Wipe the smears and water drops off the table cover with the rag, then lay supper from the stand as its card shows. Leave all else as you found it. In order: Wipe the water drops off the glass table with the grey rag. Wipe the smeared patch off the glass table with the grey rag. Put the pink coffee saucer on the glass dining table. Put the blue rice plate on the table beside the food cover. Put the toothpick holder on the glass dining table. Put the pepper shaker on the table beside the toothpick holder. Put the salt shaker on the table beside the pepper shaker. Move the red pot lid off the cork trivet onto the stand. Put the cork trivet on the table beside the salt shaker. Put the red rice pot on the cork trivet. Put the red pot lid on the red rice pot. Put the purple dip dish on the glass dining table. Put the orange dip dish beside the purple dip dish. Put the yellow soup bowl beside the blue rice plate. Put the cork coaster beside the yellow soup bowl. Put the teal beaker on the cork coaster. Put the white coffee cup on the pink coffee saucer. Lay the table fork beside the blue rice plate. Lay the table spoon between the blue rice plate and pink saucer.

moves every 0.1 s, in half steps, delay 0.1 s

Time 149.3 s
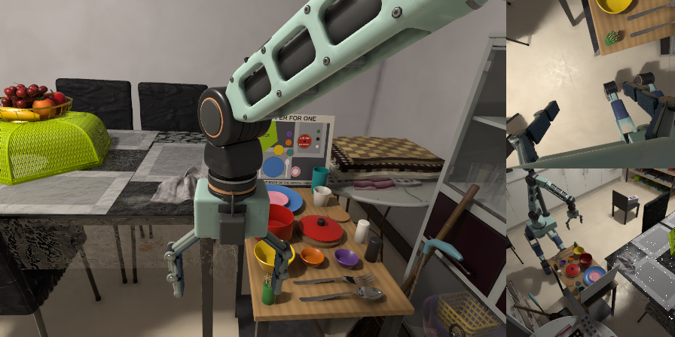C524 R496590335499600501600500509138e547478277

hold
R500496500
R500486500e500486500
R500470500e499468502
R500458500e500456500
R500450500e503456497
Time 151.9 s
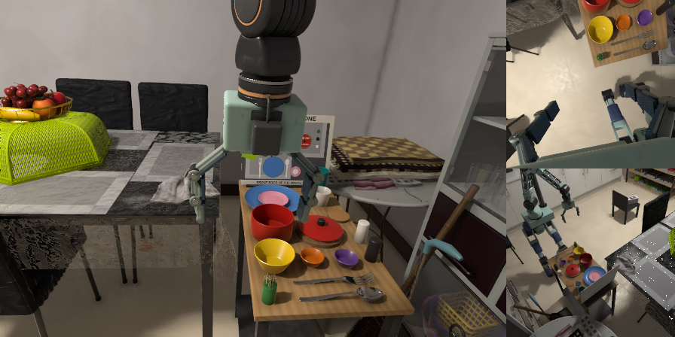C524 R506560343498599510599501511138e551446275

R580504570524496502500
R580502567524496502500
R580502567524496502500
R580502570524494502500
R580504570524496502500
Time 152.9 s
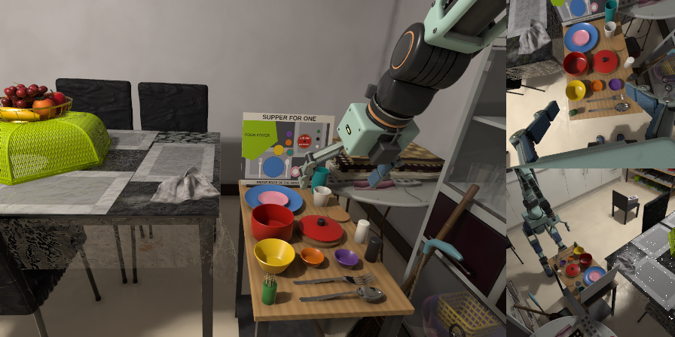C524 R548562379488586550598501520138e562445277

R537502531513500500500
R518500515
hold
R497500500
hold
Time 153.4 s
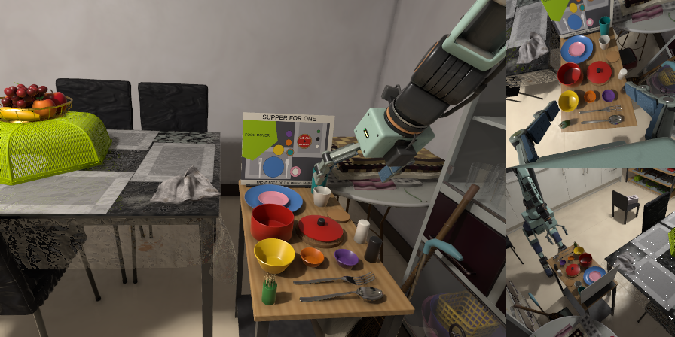C524 R555562385488582556598500521138e565446281

hold
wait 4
B501502500
B502505500
R500500500 B503509500
B504511500
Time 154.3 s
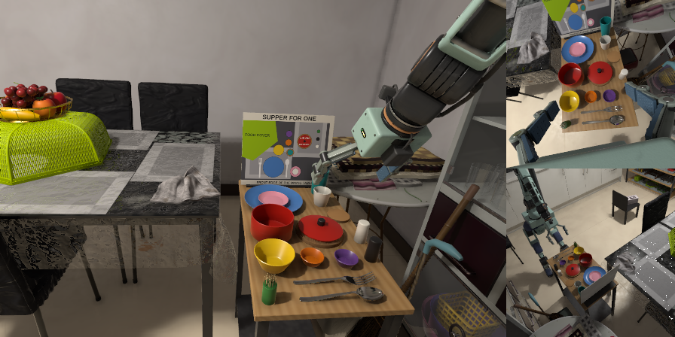C524 R554562386488582556598500521138e564446281

B506514500
B507516501
B507519501
B508521500
B509524500
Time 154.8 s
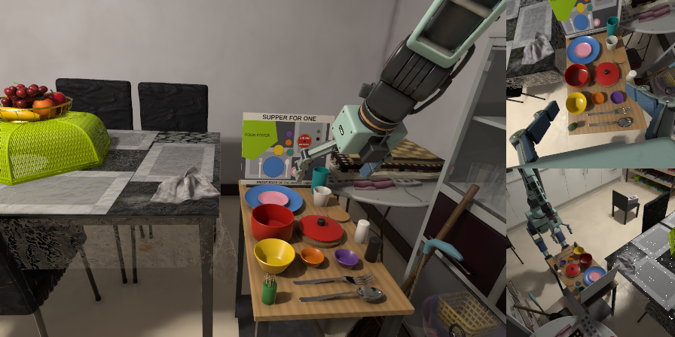C524 R546562388488582556598500521138e556446283

B510526500
B511527501
B512529501
B512532501
B513534500
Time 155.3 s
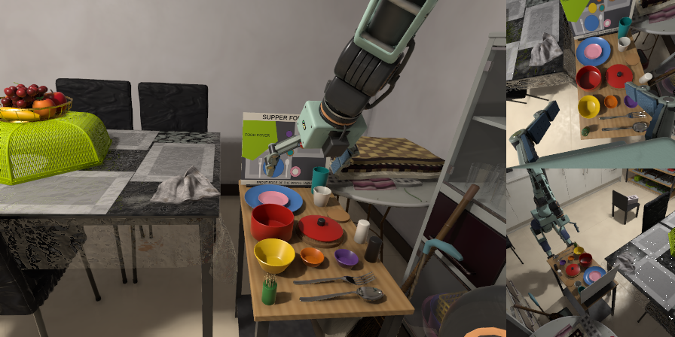C524 R529562393488582556598500521138e541446288

B514534500
B514535500
B514537501
B515538501
B515539501
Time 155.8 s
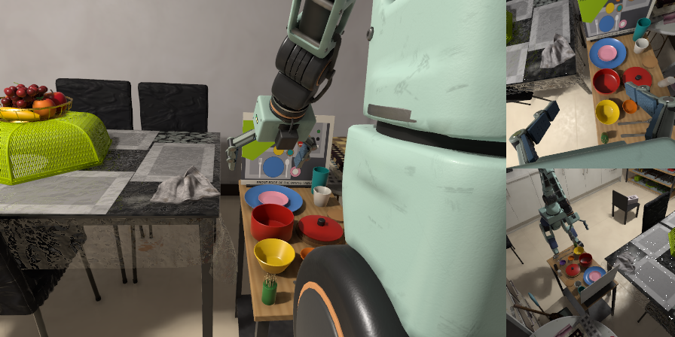C524 R509562398488582556598500521138e521446293

B516540500
B516540501
B516541501
B515540501
B515540500
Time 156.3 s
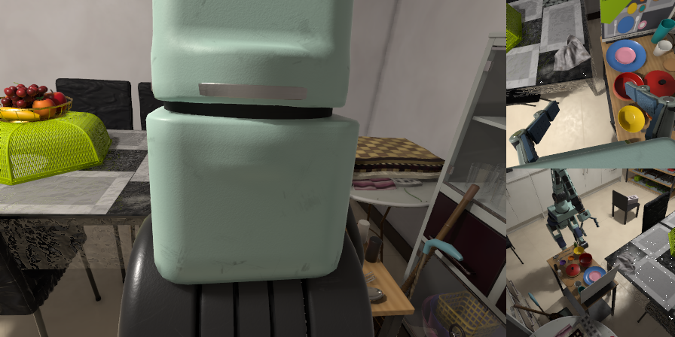C524 R489562404488582556598500522138e499446300

B516539500
B515539501
B515538501
B514537501
B514536500
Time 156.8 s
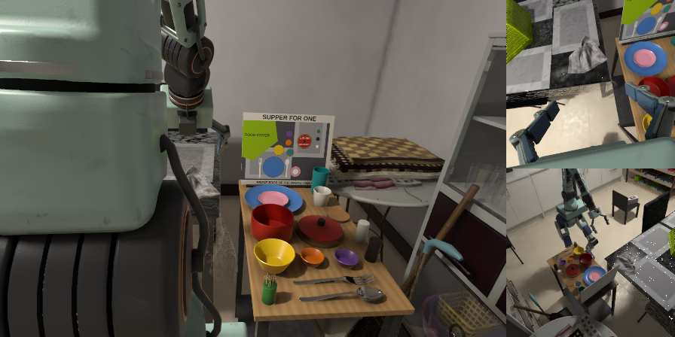C524 R466562410488582556598500522138e477446306

B514535500
B513533501
B512531501
B512530500
B511528500
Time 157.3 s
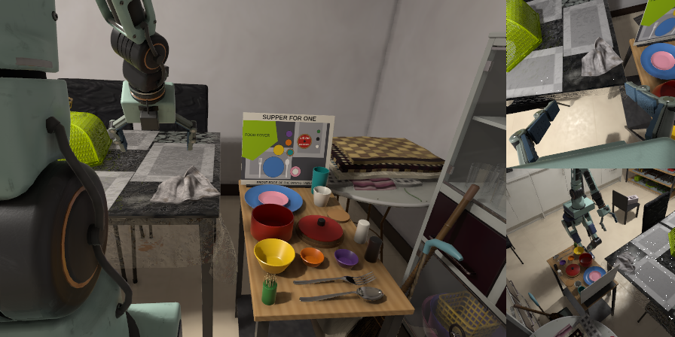C524 R447562415488582556598500522138e458446311

B510526501
B509523501
B508521500
B507519500
B507517500
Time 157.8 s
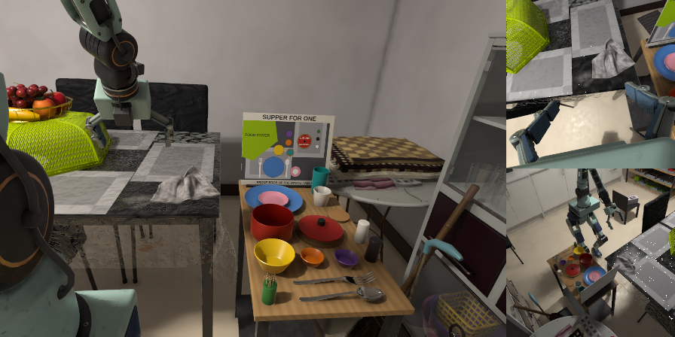C524 R431562420487582556598500522138e443446315

B506514500
B504511500
B503508501
B502505500
hold
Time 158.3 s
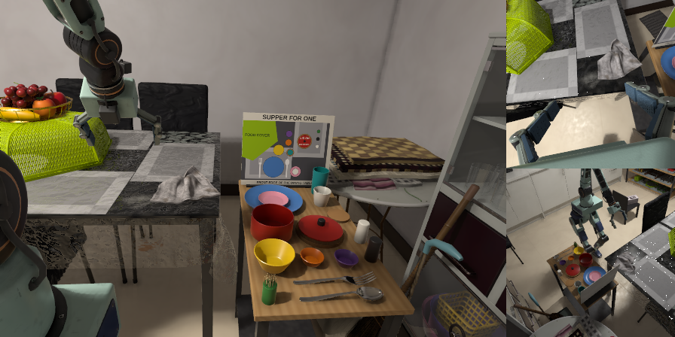C524 R425562421487582556598500522138e436446317

B504501500
B512501501
B523501500
B535502500
B545502500
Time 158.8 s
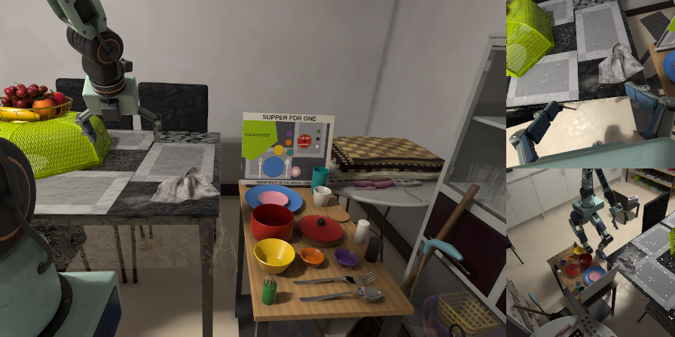C524 R423562428487582556598500522138e435446322

B553503500
B560503500
B564503500
B566503500
B564503500
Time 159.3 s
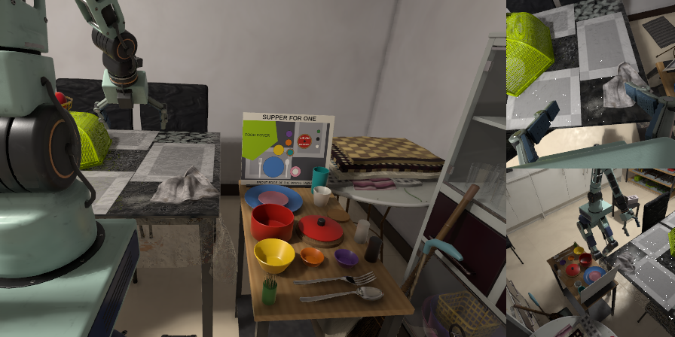C524 R419562459487582556598500522138e430446351

B563503500
B559503499
B552503499
B543502500
B533501500
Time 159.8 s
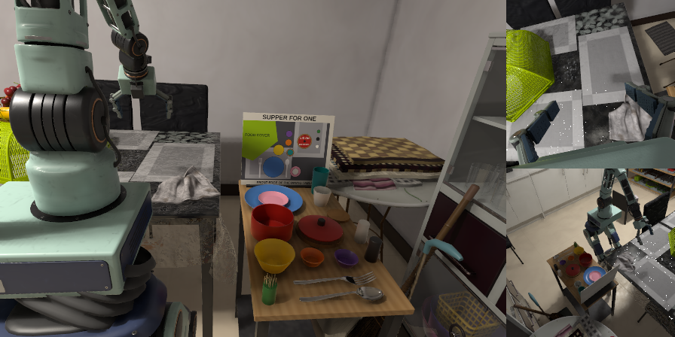C524 R414562491487582556598500522138e425446384

B522501500
B511501500
hold
hold
hold
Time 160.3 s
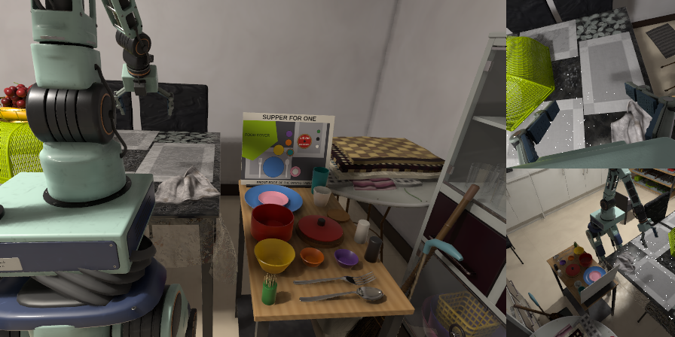C524 R413562499487582556598500522138e424446394

hold
hold
hold
R519514487491502498460
R540530474481504497460
R558542465476504498460
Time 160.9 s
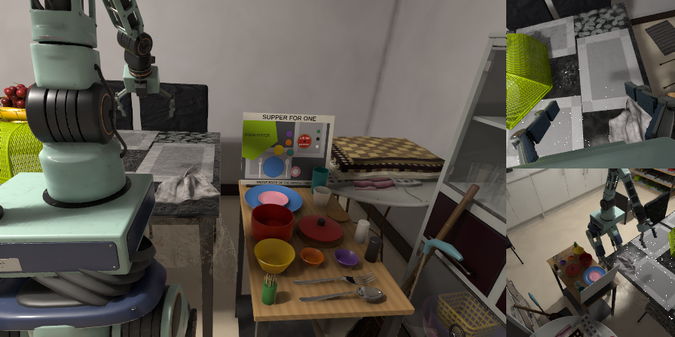C524 R415564497489585552598500521134e423446395

R569550459473506495460
R573554454468508494500
R573554454467508493500
R577556452465506494500
R574556453465506494500
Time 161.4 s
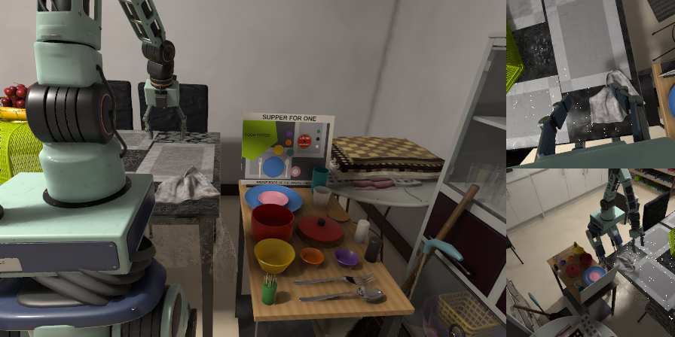C524 R434578485495596527599501515090e424449403

R570552454468506494500
R563546459471506494500
R551536467478506495500
R535526477485504496500
R516512487491502498500
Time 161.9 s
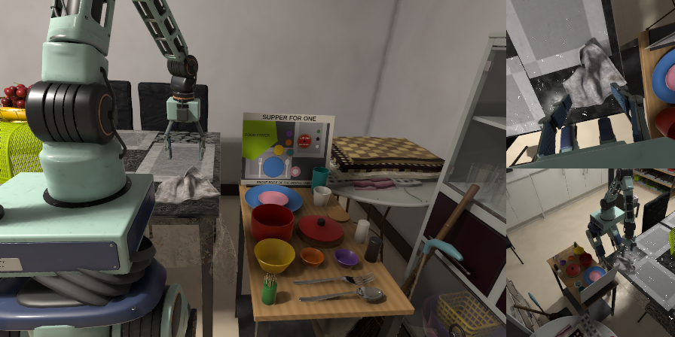C524 R451590474499600502600501510090e425456418

hold
R500500500
hold
hold
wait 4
R497526503
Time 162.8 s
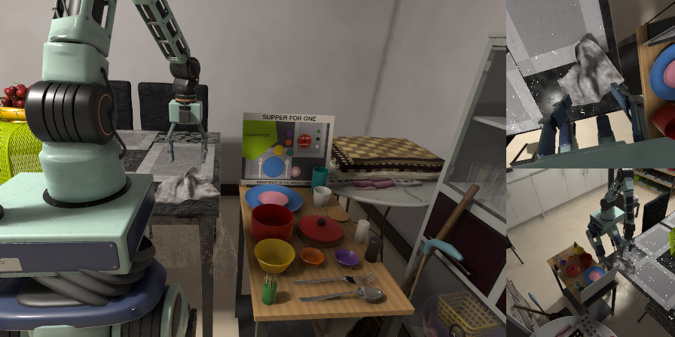C524 R452591473500600500600500509090e426457420

R493554505500498500500
R492570506
R493572505
R495566503
R496558502
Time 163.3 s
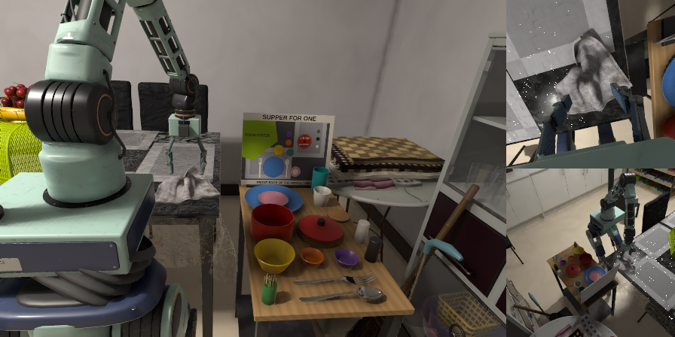C524 R451605474500600499600500510090e427464430

R499548502
R500542500
R500524500
R500508500
hold
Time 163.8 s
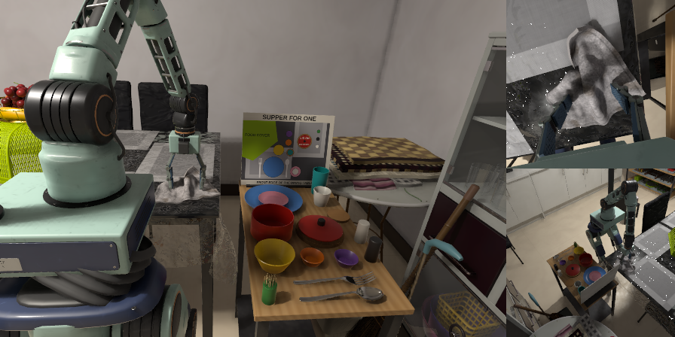C524 R450617475500600500600500510090e429471438

R500500500500500500460
R500500500500500500460
R500500500500500500460
R500500500500500500460
R500500500500500500460
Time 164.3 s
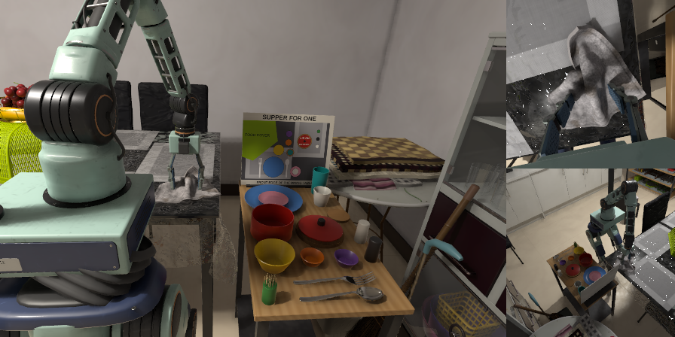C524 R450617475500600500600500510073e430471438

R500500500500500500490
R500500500500500500490
R500502500500500500490
R500502500500500500490
R501502498501500498490
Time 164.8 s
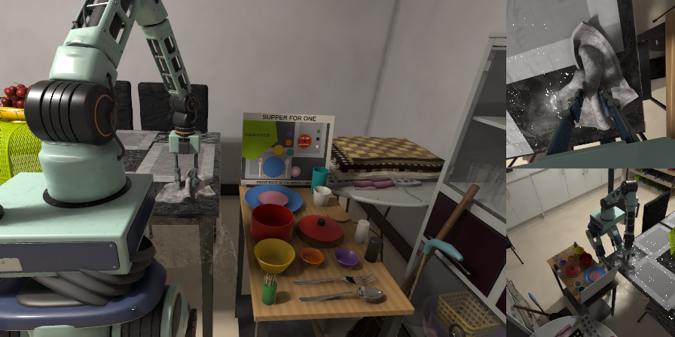C524 R450617475499600500600501510032e430471437

R501500498501500498490
R500500500500500500490
R500500500500500500490
R500502500500500500490
R500500500500500500490
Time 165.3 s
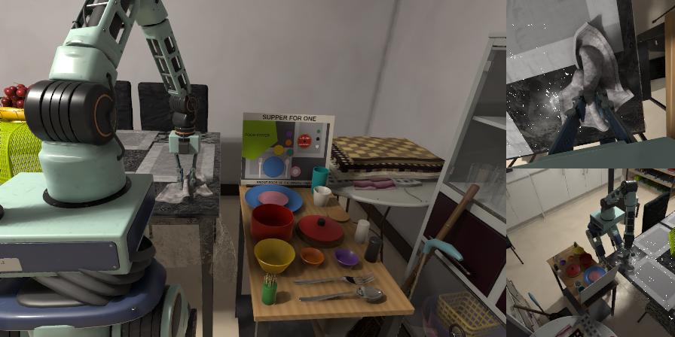C524 R450617475500600500600500510019e430470437

R500500500498500499494
R500500500498500499495
R499502502500500500495
hold
hold
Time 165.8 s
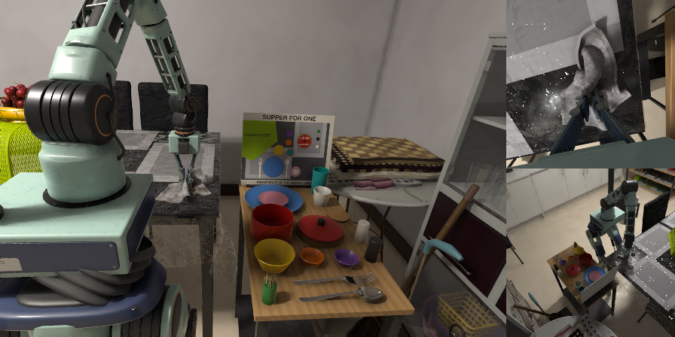C524 R450617475500600500600500510007e429471437

R500498500
R500482500
R500462500
R500448500
R500446500
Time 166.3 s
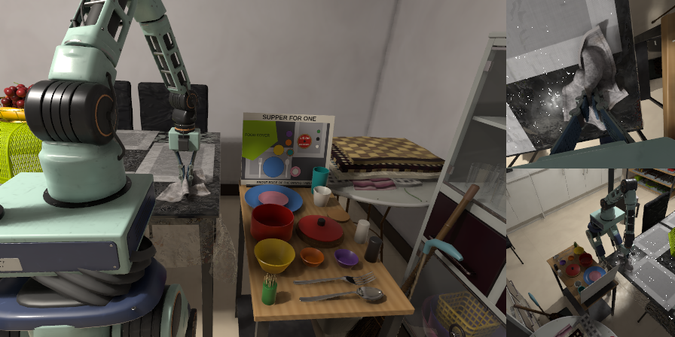C524 R450613475500600500600500510007e429468435

R500452500e482476472
R500464500
R500482500
R502494501
hold
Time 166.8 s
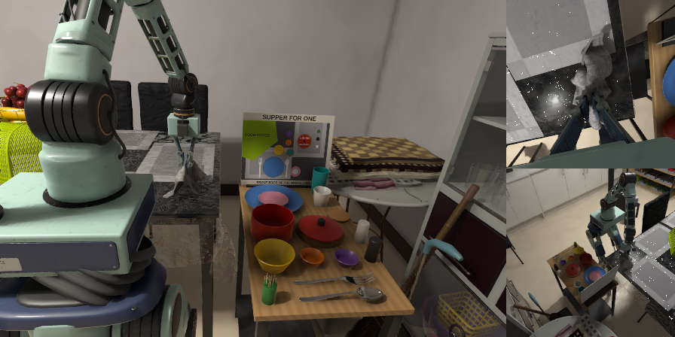C524 R450602475500600500600500510007e426462428

hold
hold
R475502511503498500500
R448502524506498500500
R425504536508500499500
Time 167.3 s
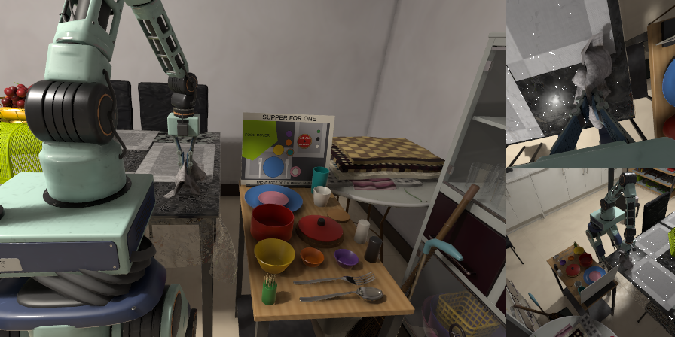C524 R448602476499600501599500510007e425462428

R411504543513500500500
R404504545513500500500
R400504544512500502500
R399506546513500503500
R403504547514500502500
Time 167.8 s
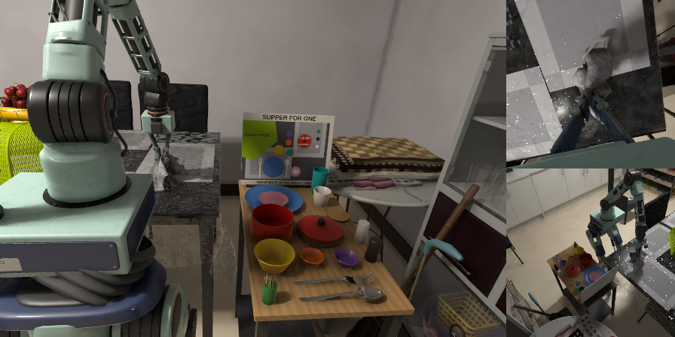C524 R424603487499599510599500510007e414463428

R402504545514500502500
R400504547514500502500
R403504547513498500500
R403504547513498500500
R402504545514500502500
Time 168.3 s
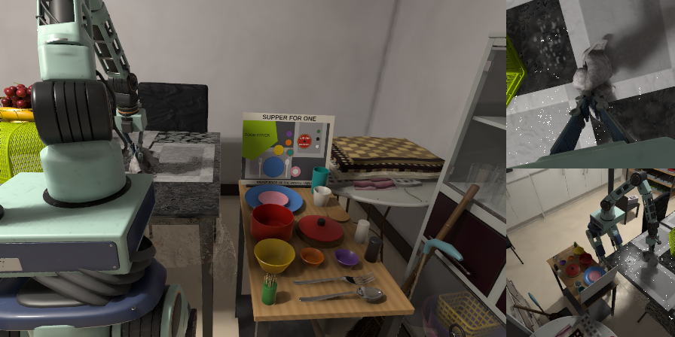C524 R397604500498598522599500510007e399468429

R402506545514500502500
R409514543512500502500
R418526538512500502500
R451540524
R484546507
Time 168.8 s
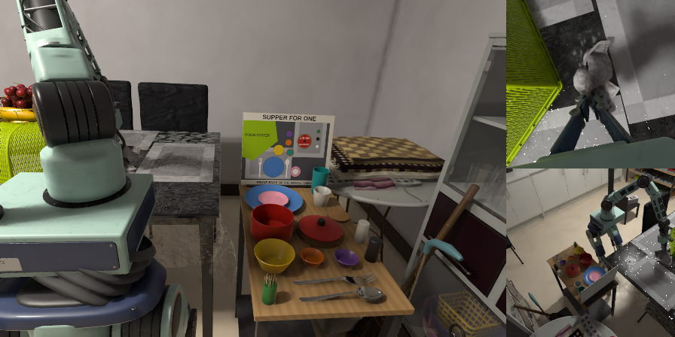C524 R372608511497595532599500510007e383478429

R499540502
R502528501
R501514498
hold
hold
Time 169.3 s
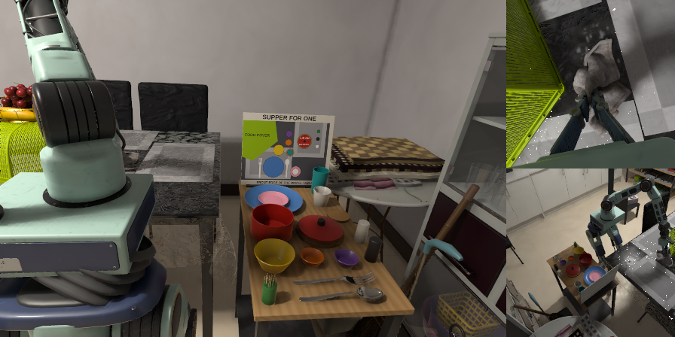C524 R369616513496594534599500510007e381483433

hold
R502504501
R501504508
R498504530e492520509
R496506557e490536521
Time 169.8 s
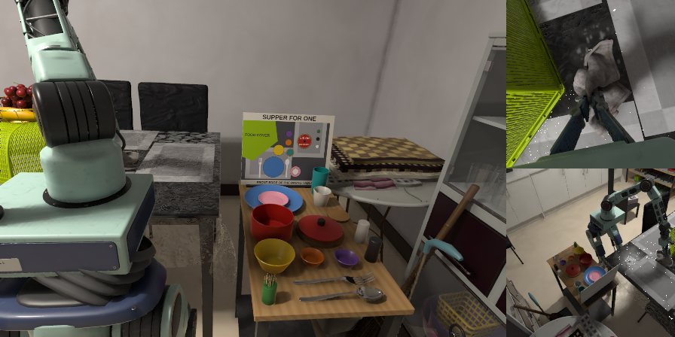C524 R369616514496594534599500510007e381484433

R493506580
R493504596
R492506600
R490506602
R492506603
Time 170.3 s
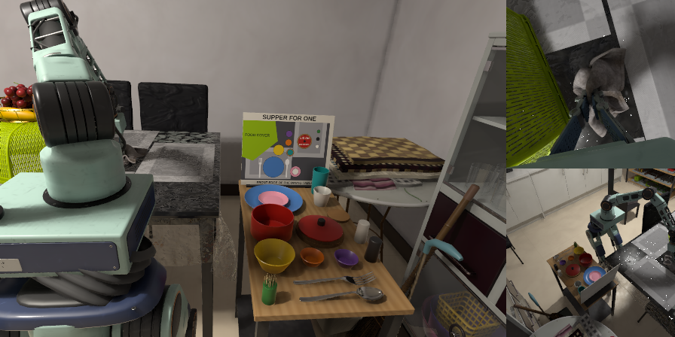C524 R367616536497594533599500510007e380497442

R497506594
R519506555
R542506509
R542506457
R527506418
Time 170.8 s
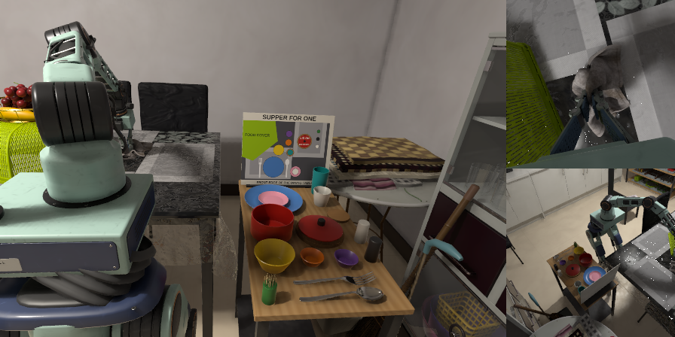C524 R371616550496594534599500511007e385510450

R514504399
R511504394
R512506395
R515506398
R531504419
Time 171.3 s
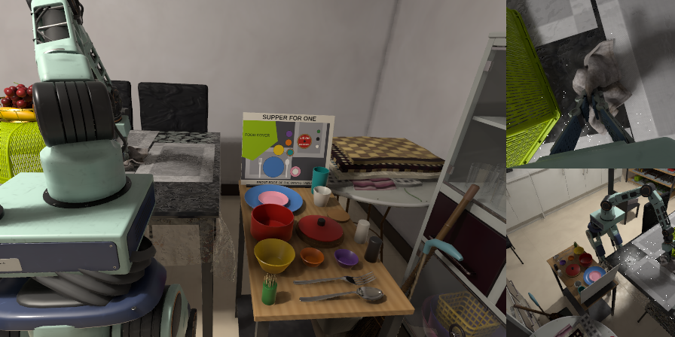C524 R374616527496593535599500510007e385489440

R544504448
R533506507
R511506564
R500506597e489558535
R493504601e490566536
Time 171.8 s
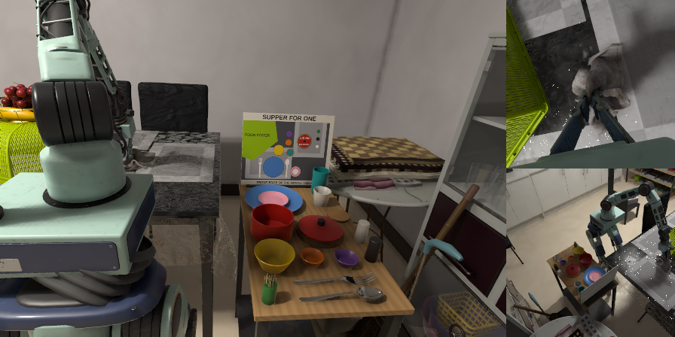C524 R380616525496594533599500510007e389486440

R490506599e497570537
R491506594e503572537
R495506559e503548524
R500506521e501518508
hold
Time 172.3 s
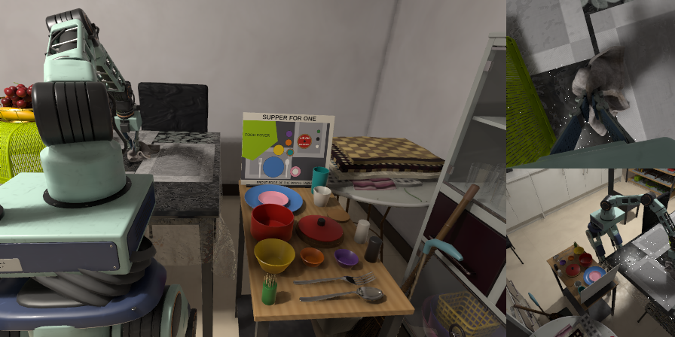C524 R378616546497594533599500510007e388503449

R502506501
hold
R502506504
R504506535
R510506566
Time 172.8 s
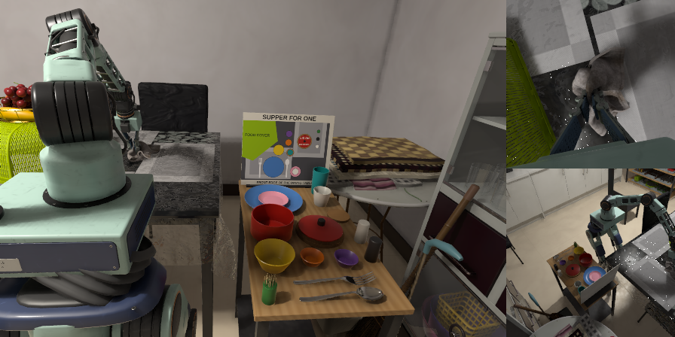C524 R378616547496594534599500510007e388503449

R526508535
R539504475
R536504426
R523506404
R512506395
